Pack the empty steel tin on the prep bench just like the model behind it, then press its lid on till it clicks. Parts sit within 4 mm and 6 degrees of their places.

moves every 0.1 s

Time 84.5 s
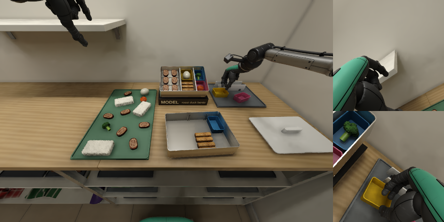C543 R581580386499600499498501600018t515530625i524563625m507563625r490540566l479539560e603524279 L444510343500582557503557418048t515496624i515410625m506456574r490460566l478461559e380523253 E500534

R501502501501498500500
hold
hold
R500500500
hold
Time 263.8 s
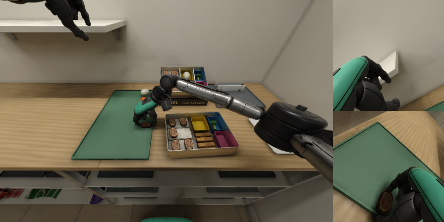C542 R476595330498600498400498492034t515511625i515577625m506544571r490540564l479539558e573553293 L444510342500582558503558419020t516478624i515428626m506457574r490460566l479461560e380518250 E500534

R501494500
R501488500
R500479500
R500473500500501499500
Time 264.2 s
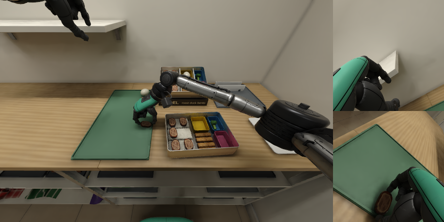C542 R477591330498600498400498492032t515512625i515575625m506544571r490540564l479539558e573551293 L444510342500582558503558419020t516478624i515428626m506457574r490460566l479461560e380518250 E500534

R500475500t500502500i500497500
R500487499
Rt500503500i500498500m500500503r500500502l500500502
Rt500505500i500495500
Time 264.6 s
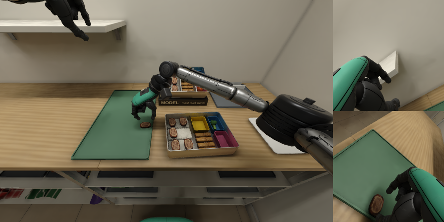C542 R477585330499600498400499493029t515514625i515573625m506543572r490540564l479539558e573548294 L444510342500582558503558419020t516478624i515428626m506457574r490460566l479461560e380518250 E500534

Rt500505500
Rt500505500i500495500
Rt500505500i500495500
Rt500505500i500495500
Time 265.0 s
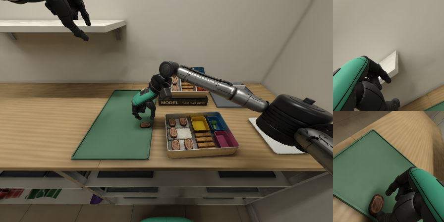C542 R477585330499600498400499493021t515520625i515567625m506543574r490540566l478539560e573548294 L444510342500582558503558419020t516478624i515428626m506457574r490460566l479461560e380518250 E500534

Rt500505500i500495500
R500498500t499505500i500495500
R500495500t500505500i501495500
R500491500t500506500i501495500
